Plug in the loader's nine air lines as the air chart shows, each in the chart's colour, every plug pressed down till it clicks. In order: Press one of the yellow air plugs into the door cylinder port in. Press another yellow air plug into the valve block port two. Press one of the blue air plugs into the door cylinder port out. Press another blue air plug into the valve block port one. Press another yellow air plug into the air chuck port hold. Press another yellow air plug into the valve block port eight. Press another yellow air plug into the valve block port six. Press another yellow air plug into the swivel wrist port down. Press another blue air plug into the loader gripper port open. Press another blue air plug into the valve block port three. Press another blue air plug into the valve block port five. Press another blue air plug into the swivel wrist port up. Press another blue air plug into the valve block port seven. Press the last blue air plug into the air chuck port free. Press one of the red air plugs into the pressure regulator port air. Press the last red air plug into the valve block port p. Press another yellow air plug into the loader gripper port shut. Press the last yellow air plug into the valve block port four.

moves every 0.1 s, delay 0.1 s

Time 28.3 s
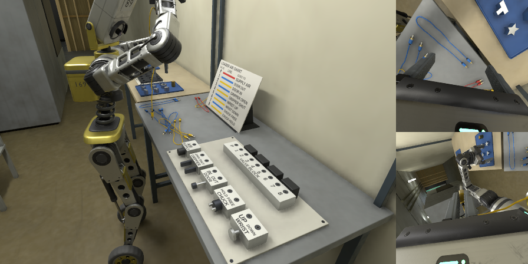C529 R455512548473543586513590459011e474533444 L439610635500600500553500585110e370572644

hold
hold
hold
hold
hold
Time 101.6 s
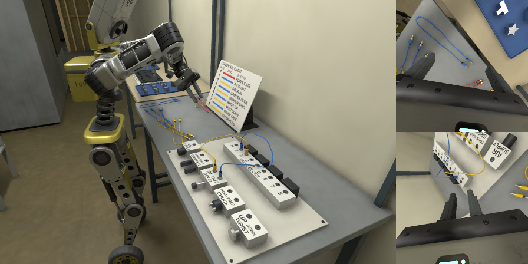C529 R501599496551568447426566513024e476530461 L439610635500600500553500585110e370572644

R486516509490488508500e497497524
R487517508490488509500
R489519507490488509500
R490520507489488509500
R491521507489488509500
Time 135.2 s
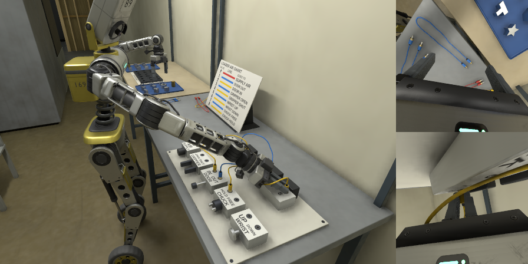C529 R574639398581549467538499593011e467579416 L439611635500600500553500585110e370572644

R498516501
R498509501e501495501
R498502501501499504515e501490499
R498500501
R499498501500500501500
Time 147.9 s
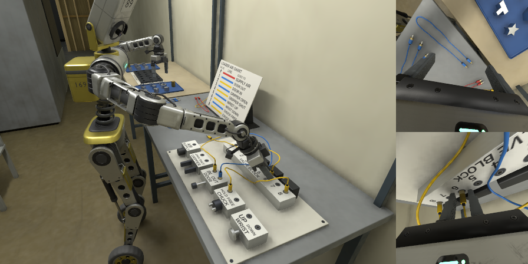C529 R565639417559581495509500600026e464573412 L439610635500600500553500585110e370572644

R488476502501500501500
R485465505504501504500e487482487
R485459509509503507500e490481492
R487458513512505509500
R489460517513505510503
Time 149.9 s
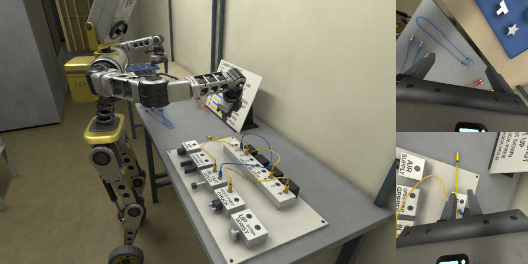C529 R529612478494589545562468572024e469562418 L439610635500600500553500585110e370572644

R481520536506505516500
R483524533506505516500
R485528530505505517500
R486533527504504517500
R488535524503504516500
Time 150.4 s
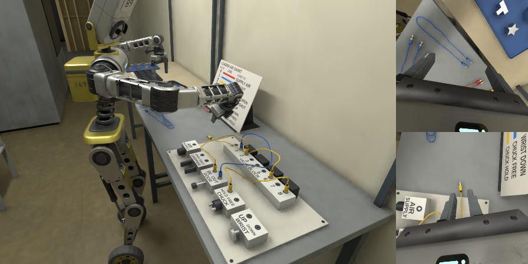C529 R519624497473578556577483562024e475570426 L439610635500600500553500585110e370572644

R491533519503503514500e508521522
R493530513502502511500
R496525507501502507500
R499519502501501503500
R500510500
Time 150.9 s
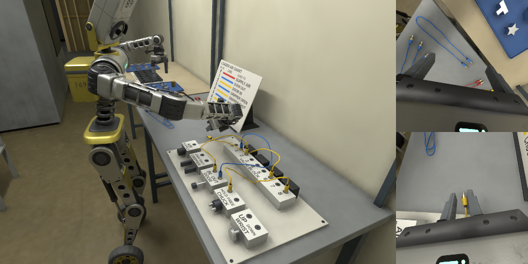C529 R515641506458567561582499557024e479582437 L439610635500600500553500585110e370572644

R500503500500500500500
hold
hold
R499512500500501500500
R498523500500502500500
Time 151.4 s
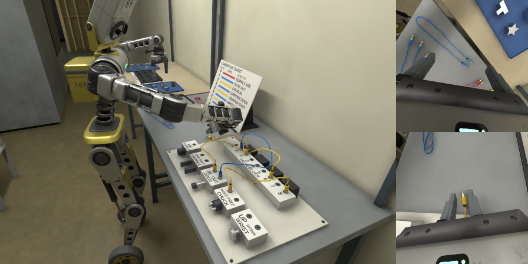C529 R515644506458567561582500557024e479584438 L439610635500600500553500585110e370572644

R499522501
R500515500
R500508500
hold
R500502500499500500476
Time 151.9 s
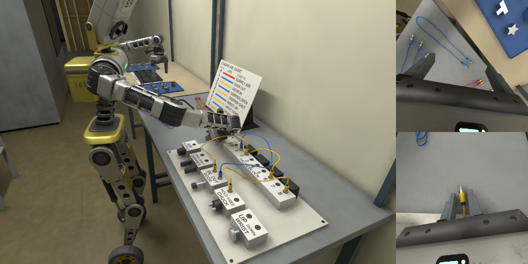C529 R514652506459566562583500555024e478589440 L439610635500600500553500585110e370572644

hold
hold
hold
R500498500
R500490500
R501476499
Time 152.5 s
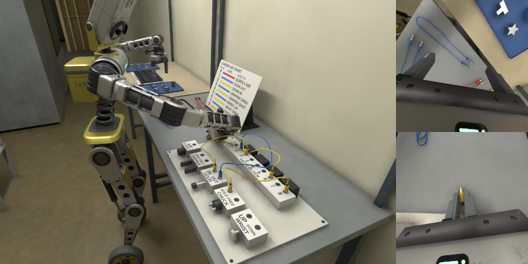C529 R514650506459567562583500555011e478588439 L439610635500600500553500585110e370572644

R503464496e501478489
R504467495
R502483497
R500497499
hold
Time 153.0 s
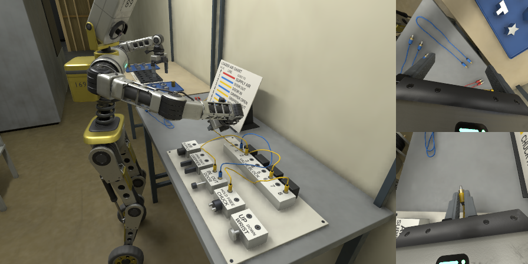C529 R515639505459567562583500555011e478581436 L439610635500600500553500585110e370572644

hold
hold
R498488495497500499500
R496475489494500498500
R494464481490501497500
R492460473487501496500
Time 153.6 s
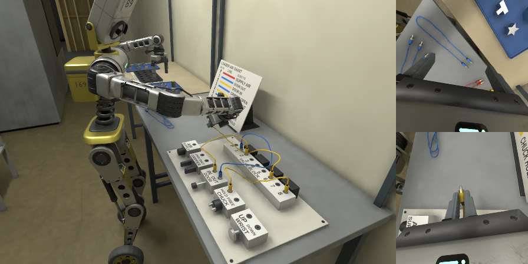C529 R514629500461573556584503555011e477573430 L439610635500600500553500585110e370572644

R495461465486500496500
R498467459486501496500e488470481
R503475453485501496500e488475484
R507482449485501495500e488481486
R510488446485501495500e489486488
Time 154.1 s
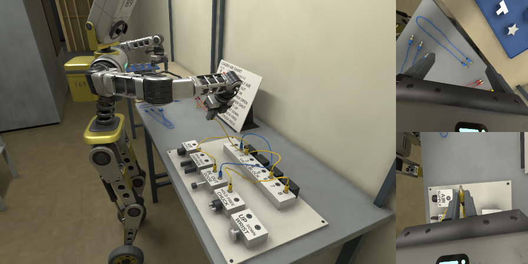C529 R513614480468588536585509552011e471561420 L439610635500600500553500585110e370572644

R512491445485501495500e489490489
R513494444485502494500e490491490
R513496444484502494500
R514497445484502494500
R515499445485501494500
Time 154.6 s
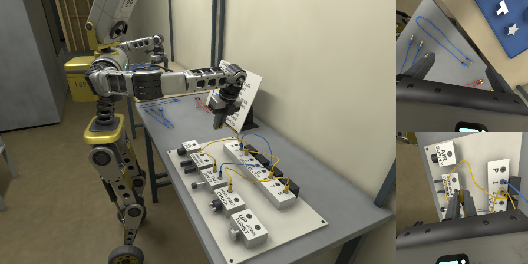C529 R519609449479597511588514545011e465555414 L439610635500600500553500585110e370572644

R515500444485501493500
R515500444485502492500e494496494
R516501444485502492500e495495496
R516501445485502492500
R516502445486502492500
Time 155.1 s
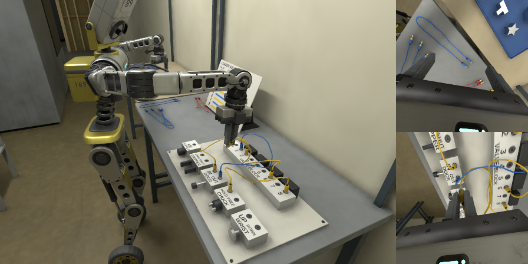C529 R528609418492598484591513538011e462553411 L439610635500600500553500585110e370572644

R515503445486501492500
R515505445486501492500
R516506445486502491500
R516509446486502491500e501506500
R515513447486501491500e503507501
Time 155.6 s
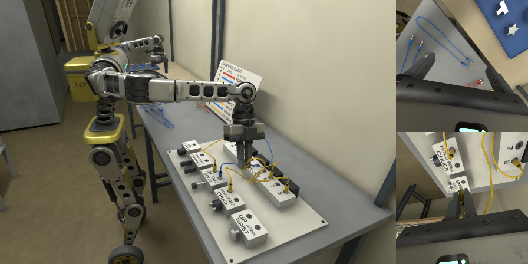C529 R536612388505591459595509532011e461556409 L439610635500600500553500585110e370572644

R515520451486501491500e504512503
R513527456487501491500e507517504
R510531468489500492500
R507531479492500494500
R504527490495500496500
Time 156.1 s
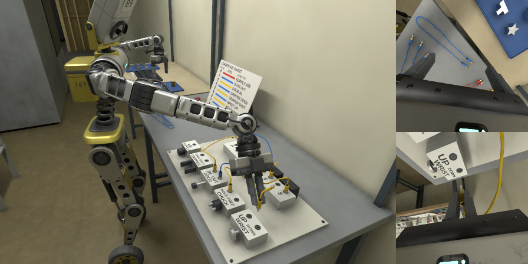C529 R542624365517578439596502528011e463563411 L439610635500600500553500585110e370572644

R502521498
R501512501
hold
hold
hold
R500507500
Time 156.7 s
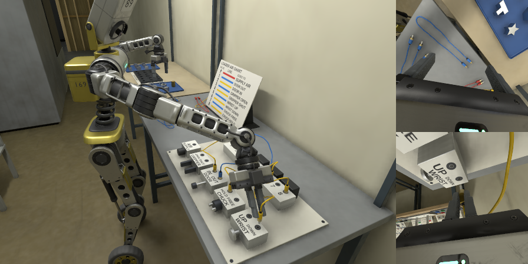C529 R543632363519576437596500528011e465568413 L439610635500600500553500585110e370572644

R500514500
R500516500
R500513500
R500507500
R500504500
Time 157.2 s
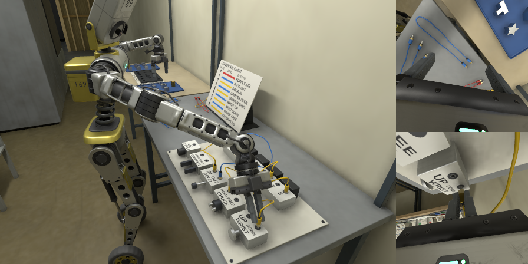C529 R542637363518575437596500528011e466571414 L439610635500600500553500585110e370572644

hold
hold
R500507500
R500511500
R500513500
R500514500
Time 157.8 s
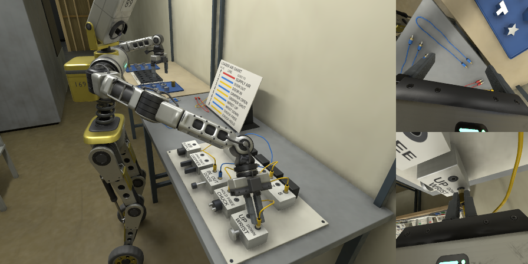C529 R542638363519575436596500528011e467573415 L439610635500600500553500585110e369572644

R500512500
hold
hold
R500506500
R500501500502499501515
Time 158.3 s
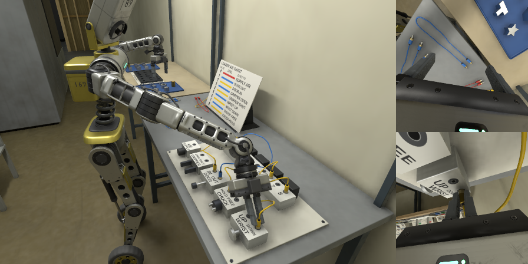C529 R542639363519574436596500528011e467573415 L439611635500600500553500585110e370572644

R500500500
hold
hold
R499498501
R498489507
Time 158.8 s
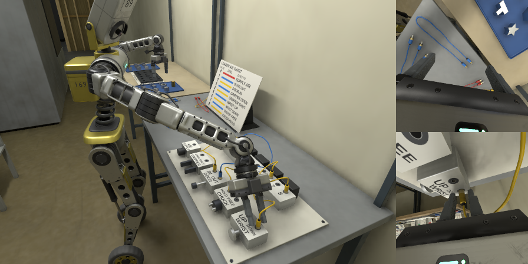C529 R542639364519576437596500529026e466572414 L439610635500600500553500585110e370572644

R495477515
R493463520503500502500
R491455521505500504500
R489454524507500506500
R486458528508500507503
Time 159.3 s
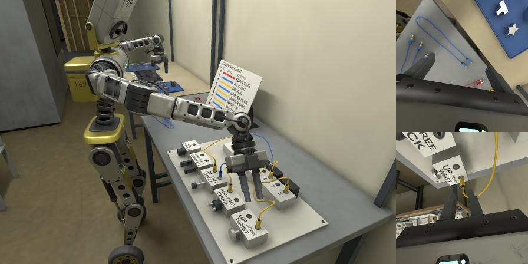C529 R539622373516579441596502529026e460563408 L439610635500600500553500585110e370572644

R482469537509500507500
R477481545510500506496
R475489549510500506500e489493493
R474492550509499507500e493492496
R474495551509499507500e496494498
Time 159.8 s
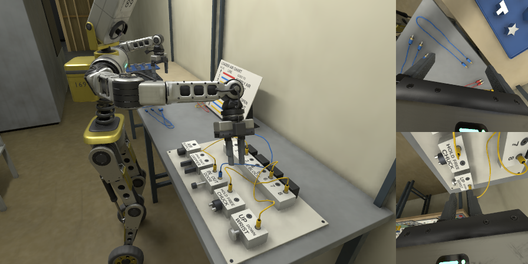C529 R528609395508589456595507531024e454557404 L439610635500600500553500585110e370572644

R473497552510500507500
R473499552510500507500
R473499552510499507500
R474500552510499507500
R474500552511500507500e503495503
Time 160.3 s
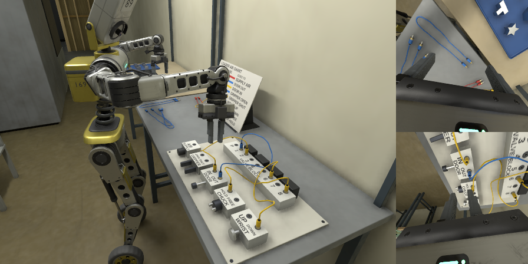C529 R513607423498596472593512534024e452555403 L439610635500600500553500585110e370572644

R473501553511500506500
R473501553510499506500
R473502553510499506500
R474502553511499506500
R474503552511499506500
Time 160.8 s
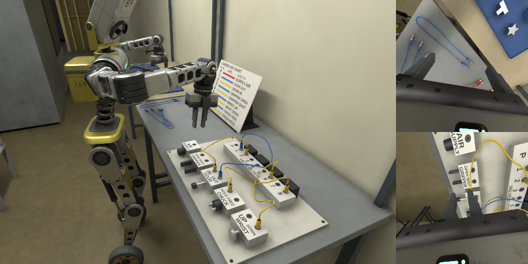C529 R499607451488599490591515538024e455554405 L439610635500600500553500585110e370572644

R473503552511499506500e512497511
R473503553511499506500e512496511
R473503553511500506500
R473503553511500506500
R474504553511499505500
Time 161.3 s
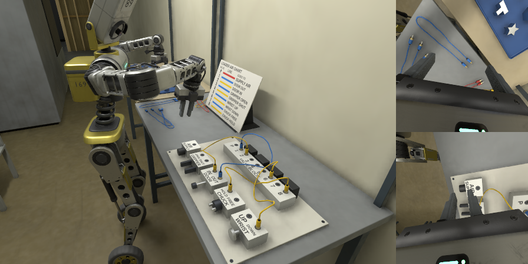C529 R485609480478597508589516543024e461553411 L439610635500600500553500585110e370572644

R474504553511499505500
R473504553511499505500e518502522
R473505552511499505500e518502524
R474505552511500505500e518505525
R474505553511500505500e518507526
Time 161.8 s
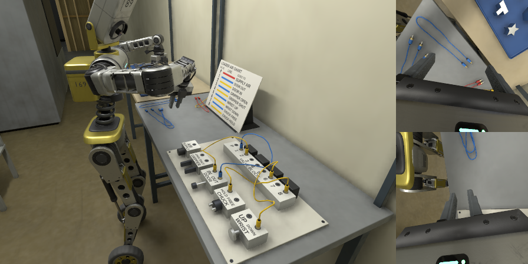C529 R471611508470592526587515548024e471554422 L439610635500600500553500585110e370572644

R473505553511500505500
R473506552511500504500
R474507552512500504500
R474508552512499504500
R474509552511500504500e512513539
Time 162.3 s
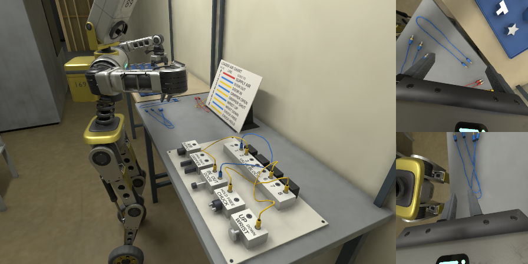C529 R456614536463583543585512551024e481559439 L439610635500600500553500585110e370572644

R475510552511500504500e510514539
R475511551512500504500e507518540
R475514550512500504500
R475517549511500504500
R476519548511501504500
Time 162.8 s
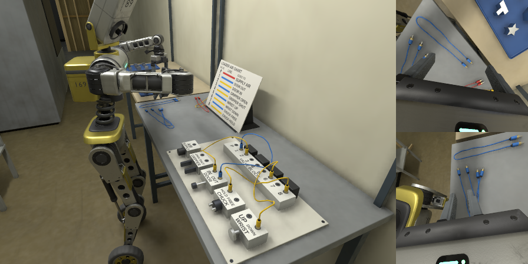C529 R443621563457570557584507554024e485568460 L439610635500600500553500585110e370572644

R477523546511501503500
R477526545511501503500
R478527543510501503500e486534535
R482526536509500503500e484533529
R487526528507500502500e484531520
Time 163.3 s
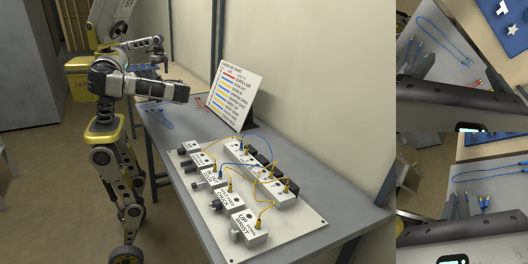C529 R431634586453555569584502555024e481585481 L439610635500600500553500585110e370572644

R493524516505501501500
R497520507
R499511502
hold
R500501500
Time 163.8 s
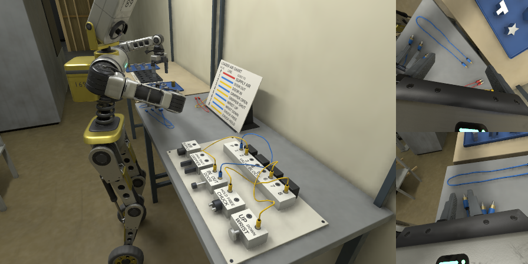C529 R428643592453550572584500554024e475597486 L439610635500600500553500585110e370572644

hold
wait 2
R501512502501499500500
R501523502501498500500
R500522501
R500515500
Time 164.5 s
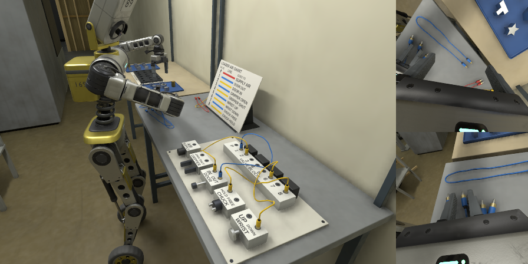C529 R428650593452550572583500556024e471605486 L439610635500600500553500585110e370572644

R500507500
R500502500
R500502500499500500476
hold
hold
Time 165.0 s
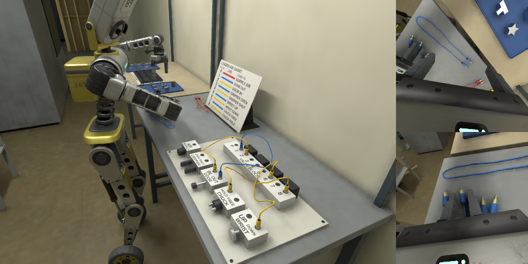C529 R428652593451549572583500556017e470606485 L439610635500600500553500585110e370572644

hold
R501498501
R501490501
R501476499
R503463495
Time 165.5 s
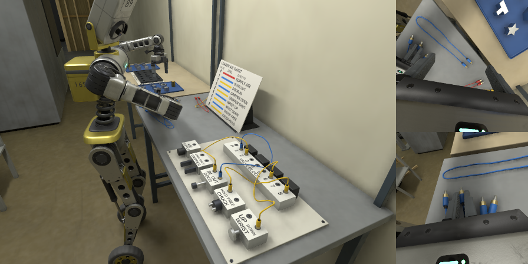C529 R428650593452550572583500556011e471604486 L439610635500600500553500585110e370572644

R504467494e515473496
R501484497
R499497499
hold
hold
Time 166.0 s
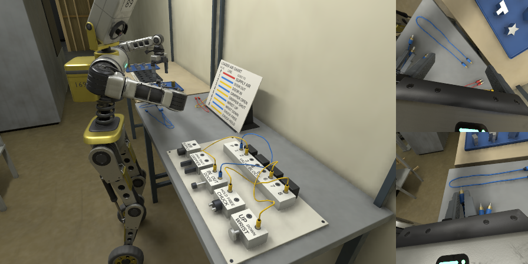C529 R429638591452550572583500556011e477595485 L439610635500600500553500585110e370572644

R505490493498500498500
R510479484495500496500
R515472473492500494500
R519470464490500493500
R521470460488500492500
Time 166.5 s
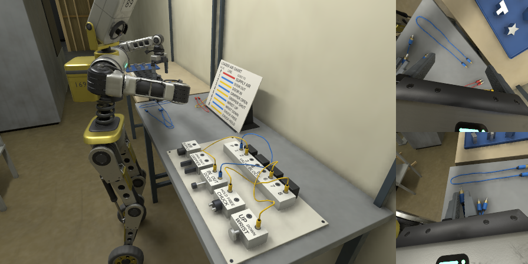C529 R433631584455557568583499555011e482583481 L439610635500600500553500585110e370572644

R522471459488499492500e508456472
R523474457488499492500e503460470
R524478455488499492500e500466467
R525482453487500492500
R527486452487500492500
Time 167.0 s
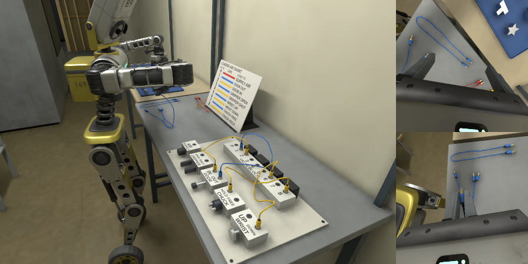C529 R445616561465577554583498556011e485560464 L439610635500600500553500585110e369572644

R527488451487499492500
R527490450487499492500
R527492449487499492500e488480468
R528493449487500492500
R528494448487500492500
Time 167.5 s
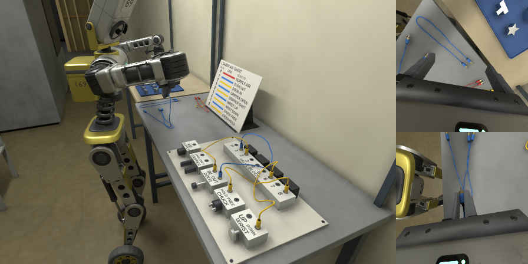C529 R460609534479592534583498556011e480548445 L439610635500600500553500585110e369572644

R529496448487499492500
R529497448487499491500
R528498448487499491500
R528498448487500492500e484494476
R529499448486500492500e484494477
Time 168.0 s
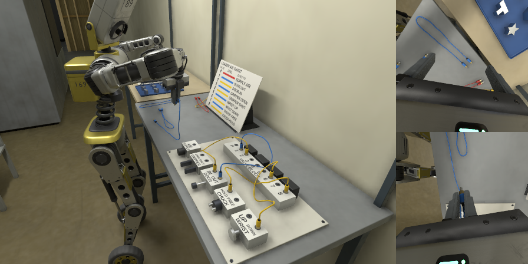C529 R475606506494599512582498557011e472544428 L439610635500600500553500585110e370572644

R529499448486500491500e485498480
R529500447487499492500e484501479
R529502447487499492500
R529504448487500491500
R528508449486500491500
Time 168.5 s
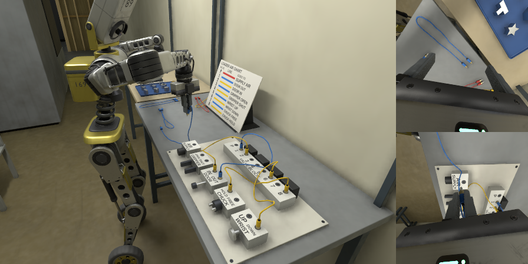C529 R492606475512598486582498557011e462544414 L439610635500600500553500585110e370572644

R527513451486500492500
R521527460487500492500
R515540471488499492500e505513501
R509543484490499494500e511511507
R504539493492500495500e514516509
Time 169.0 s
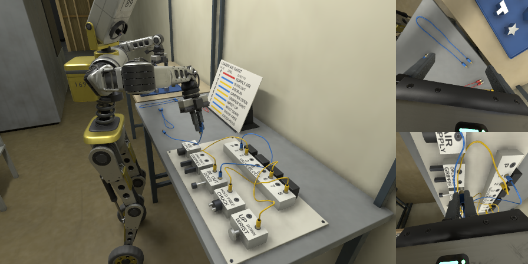C529 R503617455525591466582499557011e460549411 L439610635500600500553500585110e370572644

R501531498e511521506
R499522499
R499511500500499500500
hold
hold
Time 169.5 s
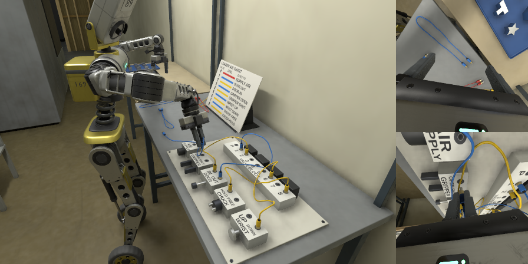C529 R504632453529587459582500558011e465557413 L439610635500600500553500585110e370572644

R500500500
hold
R503500500
R505501500
R504508500
R501514500
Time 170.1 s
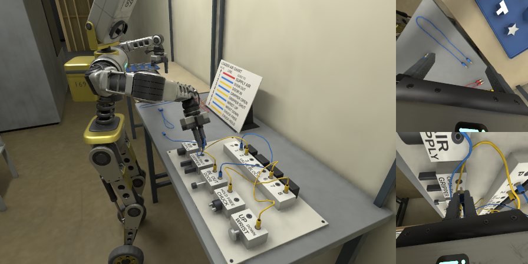C529 R505632453529587459581500558011e465557414 L439610635500600500553500585110e369572644

R499511500
R497503499
R497500499
R498500499
R499500499
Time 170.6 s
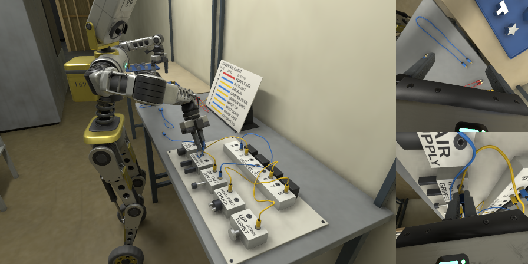C529 R505636453529587459581500558011e466559414 L439610635500600500553500585110e369572644

R499501499
R500504500
R500508500
R500507500
hold
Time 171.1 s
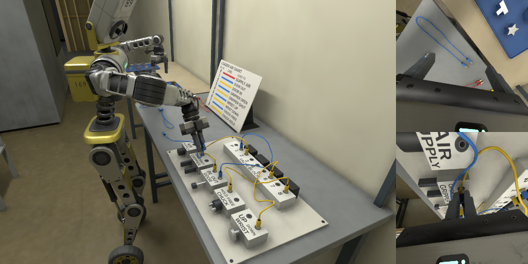C529 R504638453529586459581500558011e466559414 L439610635500600500553500585110e369572644

hold
R500506500500500500500
R500510499
R500513499e501511501
R500514499e500511499
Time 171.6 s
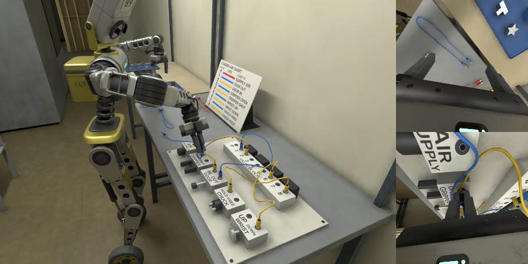C529 R504639453530586458582500558011e466560415 L439610635500600500553500585110e369571644

Re499508498
hold
hold
hold
R500505499
R500501499502500502515
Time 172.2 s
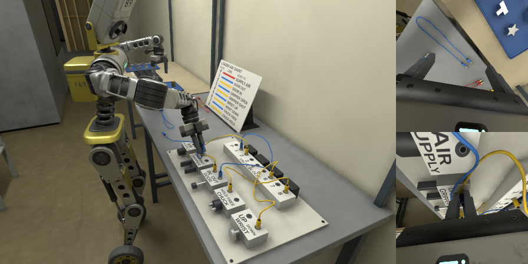C529 R504640453531585458582499558011e466562414 L439610635500600500553500585110e370572644

R500500499
hold
hold
R500498501
R497488506
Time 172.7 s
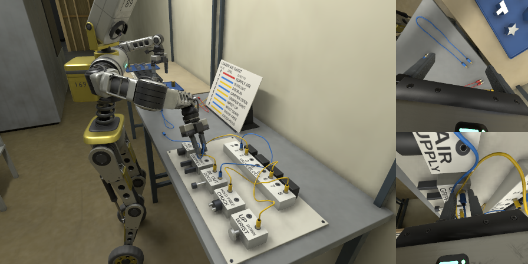C529 R504640453529586459582500558026e466562414 L439610635500600500553500585110e370572644

R492476511501500500500
R487470517506501502500
R483469522511501505500
R481474525515501507500
R479481527516502508503e492491493
